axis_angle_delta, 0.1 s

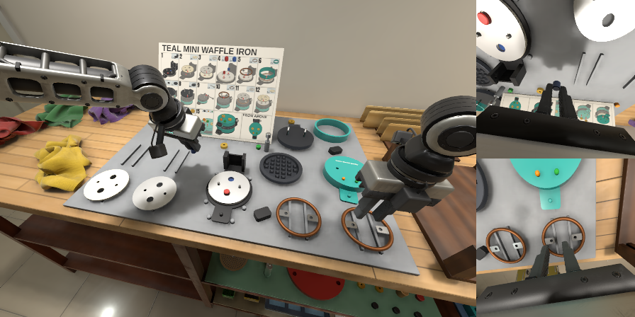R 337 -260 74, 3 4 -100, -12 -99 -4, 26. L 527 133 91, 39 -15 -91, 36 93 0, 14. Base. Head 1 42. Camera 124 1 410, 74 1 -67, 2 -100 0

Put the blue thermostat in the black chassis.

right position: -0.3 -1.4 -0.7; rotation: -0.53 0.36 -0.77 3.8
left position: -2.9 -4.1 0.0; rotation: -0.10 -0.06 -0.99 7.8; gripper: 1.0
base: 0.0 0.0 0.0
